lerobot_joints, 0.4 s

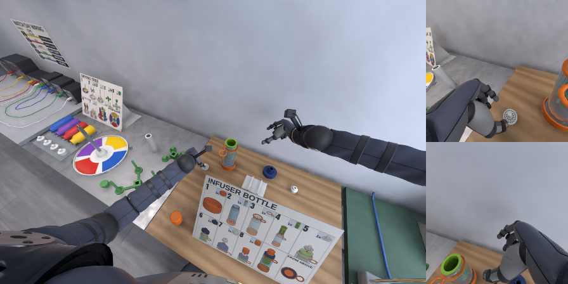R joints 82 47 -102 101 -144 35 -68, 622 -116 274, 16 60 -78, 97 -25 0, 49, tips 15 3 125, 15 90 126, 6 44 74, -10 40 65, -22 39 59. L joints 16 24 -36 94 -3 -63 86, 568 169 79, 24 -32 -92, -80 -60 0, 26, tips 15 -18 125, 15 -75 126, 6 -43 74, -10 -40 66, -22 -39 60. Torso joints 844. Base. Camera 127 15 752, 65 13 -75, 20 -98 0
{"right_j1.pos": 81.9, "right_j2.pos": 47.2, "right_j3.pos": -101.8, "right_j4.pos": 101.5, "right_j5.pos": -143.6, "right_j6.pos": 35.2, "right_j7.pos": -67.9, "right_grip.pos": 51, "right_thumb_x.pos": 14.6, "right_thumb_y.pos": 3.0, "right_thumb_z.pos": 124.7, "right_index_x.pos": 14.8, "right_index_y.pos": 90.0, "right_index_z.pos": 125.7, "right_middle_x.pos": 6.1, "right_middle_y.pos": 43.6, "right_middle_z.pos": 74.0, "right_ring_x.pos": -9.6, "right_ring_y.pos": 40.2, "right_ring_z.pos": 65.5, "right_little_x.pos": -21.7, "right_little_y.pos": 39.3, "right_little_z.pos": 59.2, "left_j1.pos": 15.7, "left_j2.pos": 23.9, "left_j3.pos": -36.1, "left_j4.pos": 94.0, "left_j5.pos": -3.3, "left_j6.pos": -62.7, "left_j7.pos": 86.1, "left_grip.pos": 27, "left_thumb_x.pos": 14.9, "left_thumb_y.pos": -17.8, "left_thumb_z.pos": 124.6, "left_index_x.pos": 15.3, "left_index_y.pos": -74.9, "left_index_z.pos": 125.6, "left_middle_x.pos": 6.5, "left_middle_y.pos": -43.5, "left_middle_z.pos": 74.3, "left_ring_x.pos": -10.2, "left_ring_y.pos": -40.2, "left_ring_z.pos": 66.1, "left_little_x.pos": -21.6, "left_little_y.pos": -39.2, "left_little_z.pos": 59.6, "t1.pos": 843.6, "forward.pos": 0.0, "left.pos": 0.0, "turn_left.pos": 0.0}

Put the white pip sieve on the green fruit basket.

{"right_j1.pos": 80.4, "right_j2.pos": 51.7, "right_j3.pos": -101.3, "right_j4.pos": 101.1, "right_j5.pos": -143.4, "right_j6.pos": 29.2, "right_j7.pos": -68.7, "right_grip.pos": 51, "right_thumb_x.pos": 14.7, "right_thumb_y.pos": 3.1, "right_thumb_z.pos": 124.7, "right_index_x.pos": 14.8, "right_index_y.pos": 90.2, "right_index_z.pos": 125.7, "right_middle_x.pos": 6.1, "right_middle_y.pos": 43.6, "right_middle_z.pos": 74.1, "right_ring_x.pos": -9.7, "right_ring_y.pos": 40.1, "right_ring_z.pos": 65.0, "right_little_x.pos": -21.6, "right_little_y.pos": 39.3, "right_little_z.pos": 59.3, "left_j1.pos": 15.6, "left_j2.pos": 23.6, "left_j3.pos": -36.2, "left_j4.pos": 93.1, "left_j5.pos": -4.0, "left_j6.pos": -62.1, "left_j7.pos": 86.4, "left_grip.pos": 28, "left_thumb_x.pos": 14.8, "left_thumb_y.pos": -17.6, "left_thumb_z.pos": 124.6, "left_index_x.pos": 15.2, "left_index_y.pos": -75.1, "left_index_z.pos": 125.7, "left_middle_x.pos": 6.4, "left_middle_y.pos": -44.2, "left_middle_z.pos": 74.4, "left_ring_x.pos": -10.4, "left_ring_y.pos": -40.3, "left_ring_z.pos": 65.7, "left_little_x.pos": -21.3, "left_little_y.pos": -39.3, "left_little_z.pos": 59.5, "t1.pos": 843.6, "forward.pos": 0.0, "left.pos": 0.0, "turn_left.pos": 0.0}
